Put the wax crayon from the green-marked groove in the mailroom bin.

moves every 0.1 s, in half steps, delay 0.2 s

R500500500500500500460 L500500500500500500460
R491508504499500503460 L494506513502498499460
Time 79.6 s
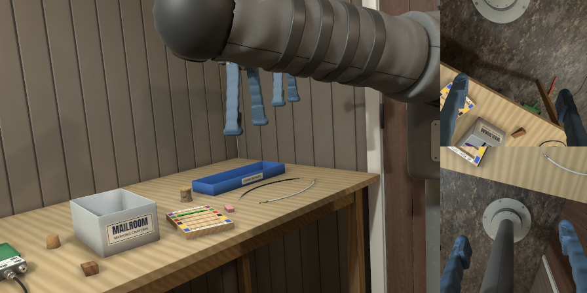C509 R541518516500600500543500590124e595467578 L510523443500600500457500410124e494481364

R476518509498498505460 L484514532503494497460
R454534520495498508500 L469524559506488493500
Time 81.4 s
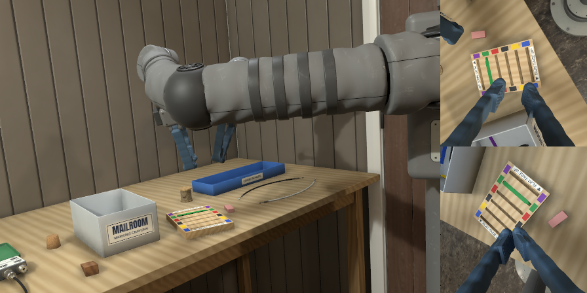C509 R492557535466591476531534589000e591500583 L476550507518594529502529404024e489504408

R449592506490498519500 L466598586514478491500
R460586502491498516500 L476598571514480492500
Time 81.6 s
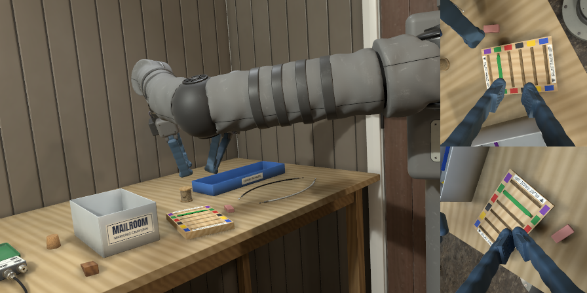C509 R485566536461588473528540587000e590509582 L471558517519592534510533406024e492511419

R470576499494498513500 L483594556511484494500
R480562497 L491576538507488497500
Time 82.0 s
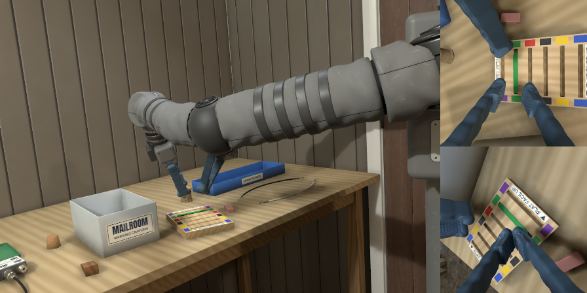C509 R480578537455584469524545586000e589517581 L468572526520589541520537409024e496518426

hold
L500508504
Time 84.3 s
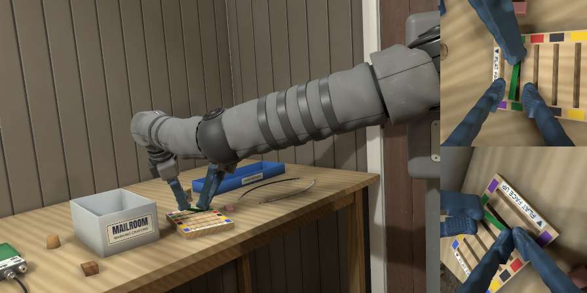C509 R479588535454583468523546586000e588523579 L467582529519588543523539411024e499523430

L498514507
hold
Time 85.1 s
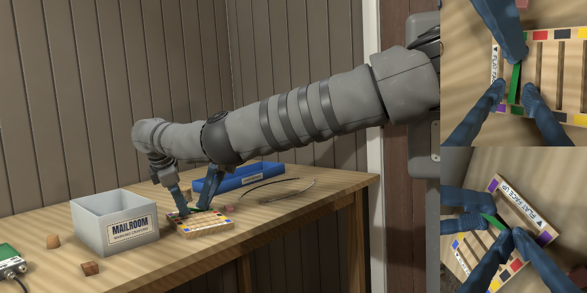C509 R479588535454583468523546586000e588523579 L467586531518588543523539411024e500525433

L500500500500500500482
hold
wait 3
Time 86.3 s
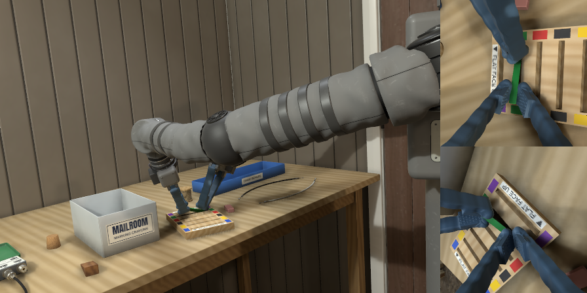C509 R479588535454583468523546586000e588523579 L467586531518588543523539411007e500525433

R523482509 L498496501
R544458520 L498486501
R561436530 L497472499500498500500
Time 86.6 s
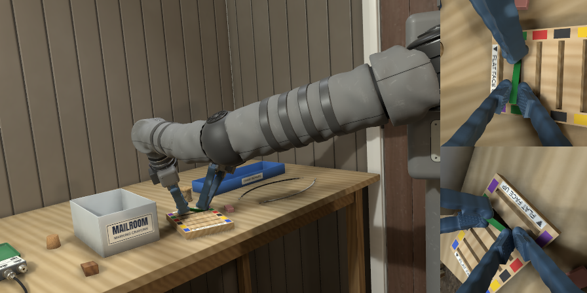C509 R479588536454583469523545586000e588523579 L467586531518588543523539411007e500525432

R569430536 L494456496499488498500
R567436535 L488446492498476494500
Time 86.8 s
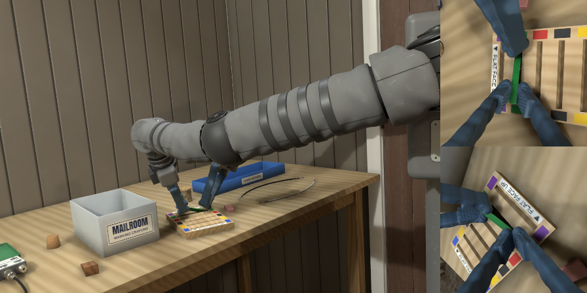C509 R482586537454583469524545586000e591522581 L466585531518588543523539411007e500525433

R556450528 L483446489498466490500
R543464522 L481450488498458488500
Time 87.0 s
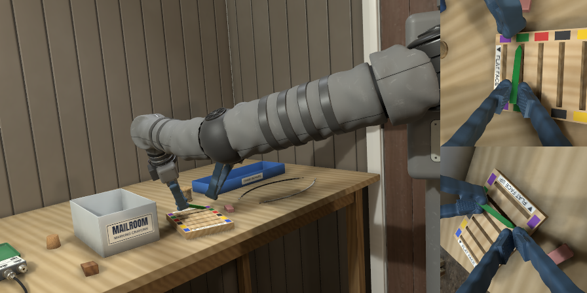C509 R487580540454583469524545586000e597519584 L466582531518588543524539411007e499523432

R525478514 L477458485498456488500e486500469
R513490506 L474462482498454488500
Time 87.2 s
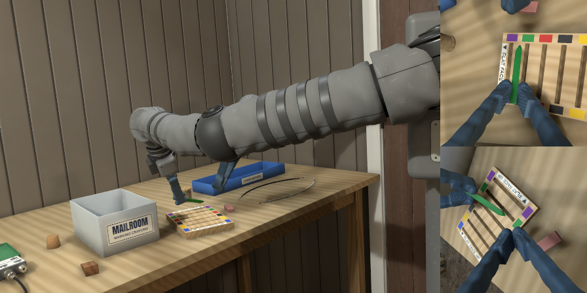C509 R493575543454583469524545586000e604515587 L465577529515588545536537414007e497521428

L471466481499454487500
L471466481499452487500
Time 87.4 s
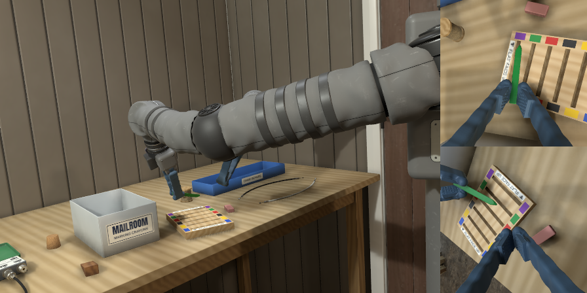C509 R495573544454583469524545586000e605515588 L463574529513588546545536418007e497521427

L471468481498452488500
L471468481498454488500
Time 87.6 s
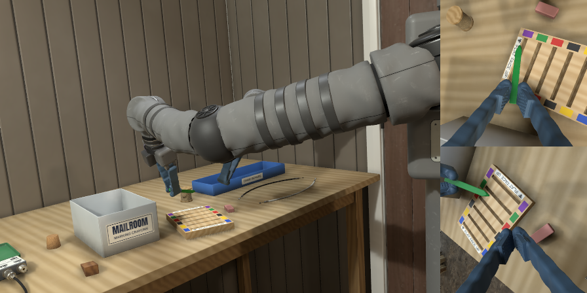C509 R496573544454583469523545586000e606515588 L460570527509588547559533426007e495521423

L468470478498454488500
L466472477498454490500
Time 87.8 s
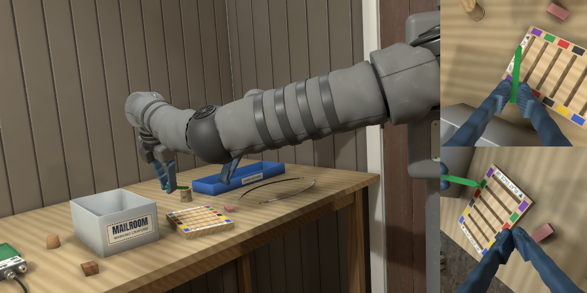C509 R496573544454583469523545586000e606515588 L458568525506588548570531435007e494521421

L465476475498454488500
L465478475498454488500
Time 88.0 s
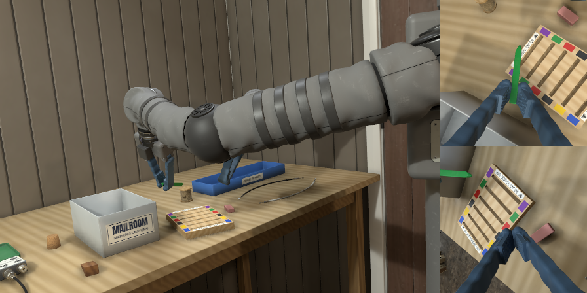C509 R496573544454583469523545586000e606515588 L456565523502588548578528445007e494520419

L462482474498452488500
L462484474498452488500
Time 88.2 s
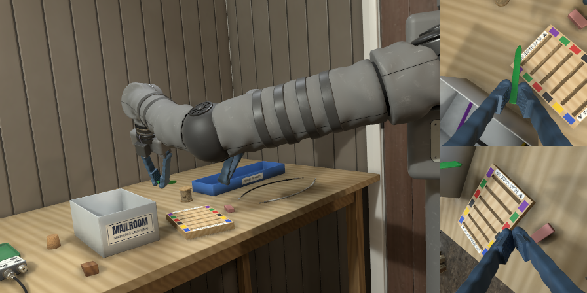C509 R496573544454583468523545586000e606515588 L453563521499588547586525455007e493519418

L462486474498452490500
L462488472498454490500
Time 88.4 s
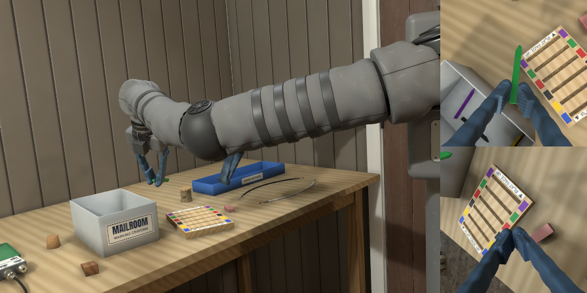C509 R496573544454583468523545586000e606515588 L451562520497588547591522464007e493519417

L462490472498454490500e499498496
L462492472498454488500
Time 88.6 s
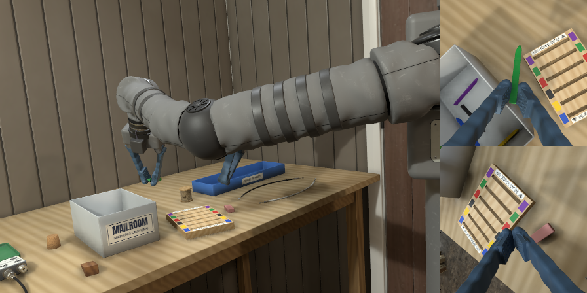C509 R496573544454583469523545586000e606515588 L447561517492589545596519480007e492518416

L462494472498452488500
L460496473498452488500
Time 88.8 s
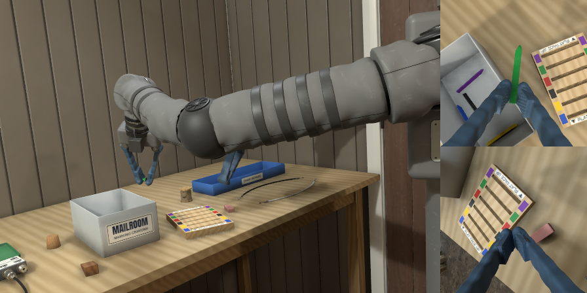C509 R496573544454583469523545586000e606515588 L443560515489589544598516492007e492518415

L459496471498452488500
L462498472498454488500
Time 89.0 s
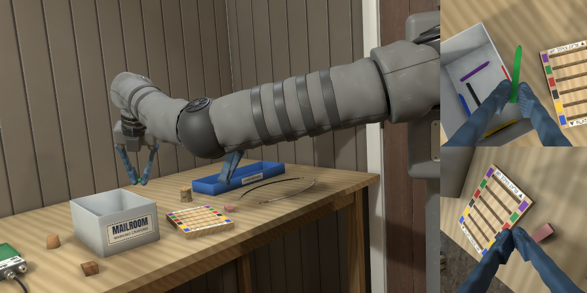C509 R496573544454583469523545586000e606515588 L440559512487590542599512506007e492517416

L461500470496454491500
L462502472496454491500
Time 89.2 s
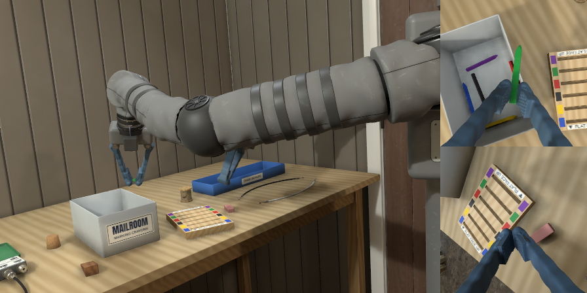C509 R496573544454583469523545586000e606515588 L437559510485591539598508519007e492516416

L464502473496456491500e498480507
L467502476498462490500e499480509
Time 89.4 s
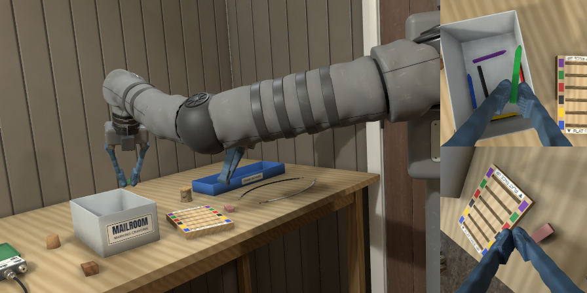C509 R496573544454583469523545586000e606515588 L435559508483591537596506528007e492516416

L473500480499470492500
L482502486498478494500
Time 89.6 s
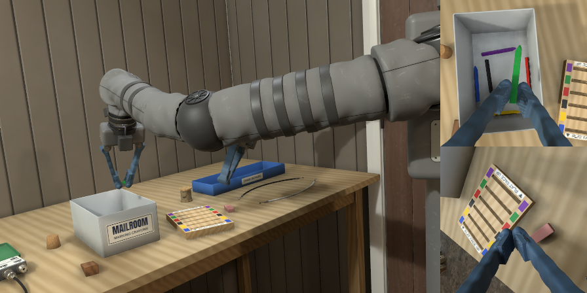C509 R496573544454583469524545586000e606515588 L431559505481592533590503543007e492513417

L488500492499486498500
hold
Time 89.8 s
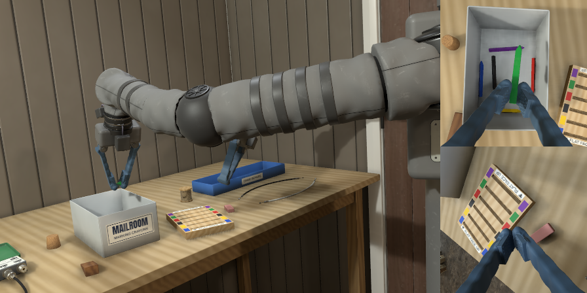C509 R496573544454583469523545586000e606515588 L429559504481593532587501549007e492513418

hold
hold
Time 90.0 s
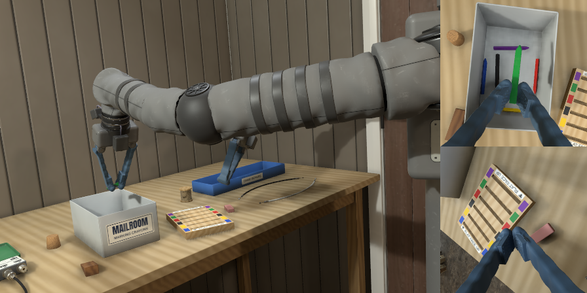C509 R496573544454583469523545586000e606515588 L428559503480593530585501553007e492512418

hold
L501522502
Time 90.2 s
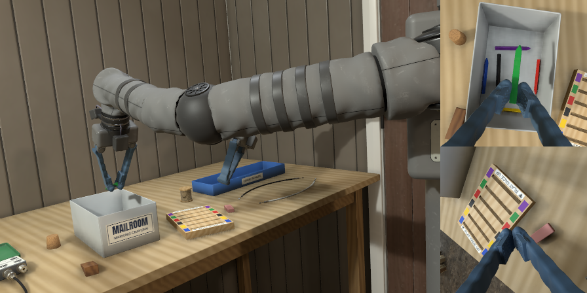C509 R496573544454583469523545586000e606515588 L428559503479593530584501554007e492512418

L501544502
L501578504
L501598504
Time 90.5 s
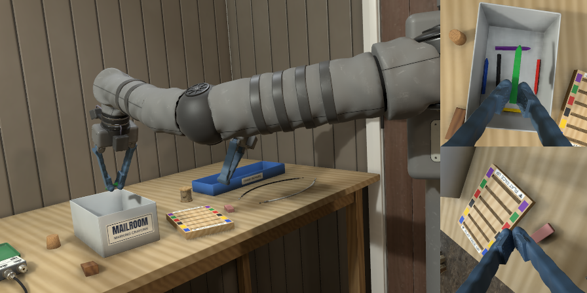C509 R496573544454583469523545586000e606515588 L428561503479593530584501554007e492513418

L501614502
L500616500
